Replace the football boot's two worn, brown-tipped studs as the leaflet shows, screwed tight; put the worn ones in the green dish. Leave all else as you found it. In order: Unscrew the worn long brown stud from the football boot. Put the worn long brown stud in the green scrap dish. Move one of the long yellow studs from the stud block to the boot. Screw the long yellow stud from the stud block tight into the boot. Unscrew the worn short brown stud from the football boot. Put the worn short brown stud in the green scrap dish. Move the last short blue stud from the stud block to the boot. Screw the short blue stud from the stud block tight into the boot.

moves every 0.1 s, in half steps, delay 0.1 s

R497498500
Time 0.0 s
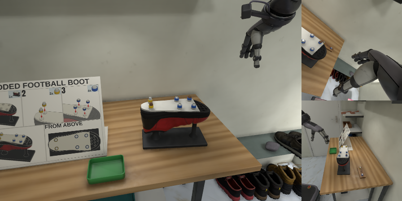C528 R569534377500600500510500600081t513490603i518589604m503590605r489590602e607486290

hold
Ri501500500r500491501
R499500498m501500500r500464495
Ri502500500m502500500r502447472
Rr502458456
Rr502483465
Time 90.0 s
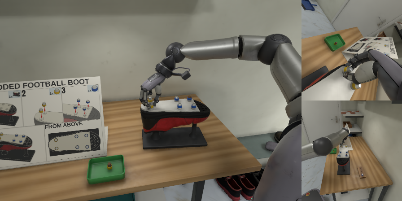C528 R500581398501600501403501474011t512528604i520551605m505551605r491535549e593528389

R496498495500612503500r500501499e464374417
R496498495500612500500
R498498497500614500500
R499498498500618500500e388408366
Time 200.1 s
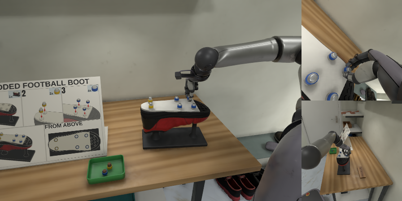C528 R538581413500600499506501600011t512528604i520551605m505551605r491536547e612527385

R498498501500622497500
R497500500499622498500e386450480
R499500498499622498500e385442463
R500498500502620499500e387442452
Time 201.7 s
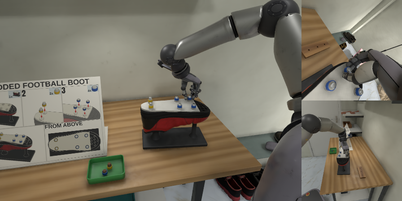C528 R538581414500600500591500542016t512526604i520553605m505554606r491536547e579507375

R499498496500370500500t500498500i500501500m500502500r500499503e615508504
R499498496500368500500i500501500r501498505
R499498496500368500500t501499500r501498505
R499498496501368502500t501499500i500501500r500499505e643576518
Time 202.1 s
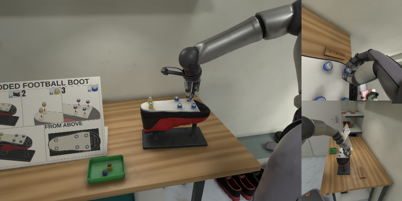C528 R538581413500600499534501594020t512523604i520555605m505557606r491534550e598507375

R498498494501368502500i500501500e648636535
R499500496501368502500e633684541
R502500499502368499500r500501501e594686530
R503500500502370499500e558648514
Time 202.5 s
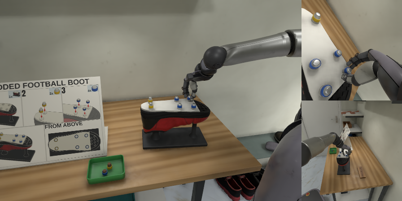C528 R538581413500600499454501589022t513522604i520556605m505557606r491533554e623527379

R503500500502372499500r500500501
R503500500501374502500
R501498502501372502500
R500498503500370503500
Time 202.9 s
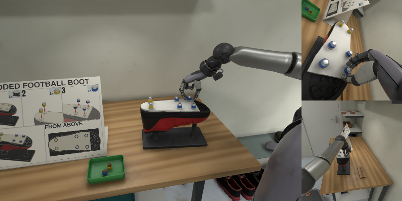C528 R538581413501600499405501530022t513522604i520556605m505557606r491534556e629545382

R498496501500368503500
R497498500500368503500
R496498498500366503500
R496498498500366503500
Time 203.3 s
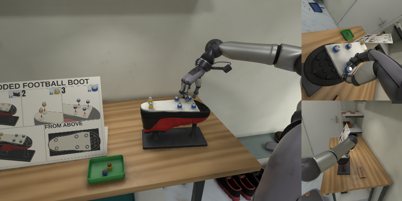C528 R539581413501600500412501453022t513522604i520556605m505557606r491534556e619538386

R496498498500370503500
R496498498498404501500
R498498497500448500500
hold
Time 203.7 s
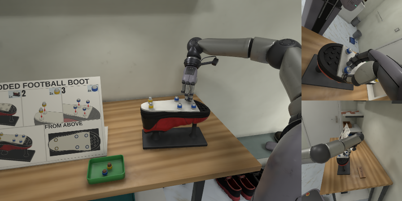C528 R538581414500600499469499405022t513522604i520556605m505557606r491534556e600533391

hold
R500498497
Rt500502500i500498500m500497499
Rt500505500i500496500m500494499
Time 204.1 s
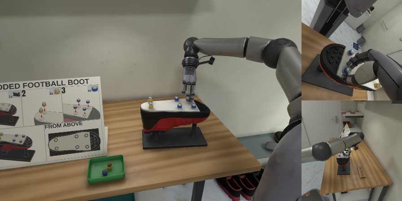C528 R538581413500600500477500403022t513522604i520556605m505557606r491534556e597533391

Ri500496500
Rt500504500i500496500m500495500
Rt500502500i500495500m500501500
Rt500504499i500499499m500499499r500500499
